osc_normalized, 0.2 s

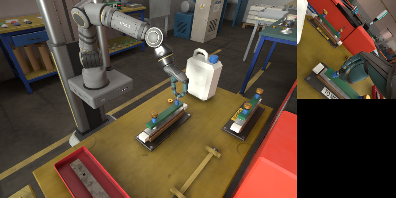R 585 56 132, 0 0 -100, 100 0 0, 12, tips 13 26 104, 20 51 106, 5 49 105. Base. Camera 876 -404 497, -56 58 -59, 72 70 0

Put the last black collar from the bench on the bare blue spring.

[0.001, 0.003, -0.030, 0.000, 0.000, 0.000, 0.99, 0.000, 0.000, 0.000, 0.000, 0.000, 0.000, 0.000, 0.000, 0.000, 0.000, 0.000, 0.000]
